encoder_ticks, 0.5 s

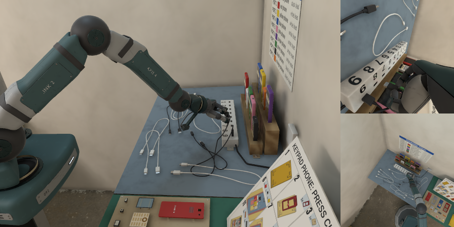R joints -40 49 95 -26 -73, 629 437 90, 85 -4 -52, 0 100 -7, 3, tips 20 33 107, 18 57 109, 7 45 63. Torso joints 624. Base. Camera 601 -485 606, -19 87 -46, 98 16 -11
1596,2602,3128,1748,1214,3,20,33,107,18,57,109,7,45,63,624,0,0,2048

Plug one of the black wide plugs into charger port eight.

1602,2642,3093,1742,1213,0,20,38,104,19,51,106,7,45,62,624,0,0,2048
